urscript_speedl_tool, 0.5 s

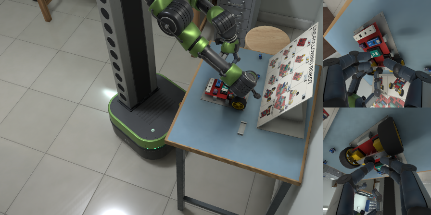R 271 1178 979, -15 90 42, -76 16 -62, 13, tips 0 -15 145, 12 14 147, -12 15 146. L 231 1162 1072, -14 89 -43, 79 36 50, 24, tips 0 21 130, 12 -20 131, -12 -20 131. Base. Camera 2059, -4 80 60, 100 5 0

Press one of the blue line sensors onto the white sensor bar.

speedl(in_tool([0.000, -0.001, 0.000, 0.00, 0.00, 0.00]), a=5) # right
rq_move(228) # right
set_thumb([0.000, 0.000, 0.002]) # right
set_index([0.000, 0.000, 0.000]) # right
set_middle([0.000, 0.000, 0.000]) # right
speedl(in_tool([-0.043, 0.071, -0.022, 0.02, -0.36, -1.06]), a=5) # left
rq_move(206) # left
set_thumb([0.000, 0.000, 0.000]) # left
set_index([0.000, 0.000, 0.000]) # left
set_middle([0.000, 0.000, 0.000]) # left
set_base([0.000, 0.000, 0.000])
